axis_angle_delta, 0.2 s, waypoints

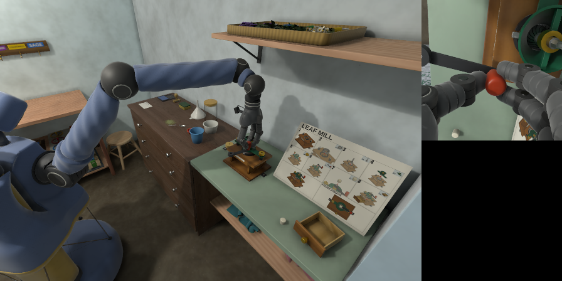R 236 -1052 186, 0 0 -100, 78 -63 0, 8, tips 0 -16 176, 15 15 177, -15 15 177. Base. Camera -509 -1015 699, 82 14 -56, 16 -99 -2

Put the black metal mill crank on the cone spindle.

position: 0.4 -2.4 1.5; rotation: -0.05 0.00 -1.00 19.5; gripper: 0.0; thumb: 0.0 2.9 -1.5; index: 0.0 -2.2 -1.0; middle: 0.0 -2.3 -1.1
base: 0.0 0.0 0.0
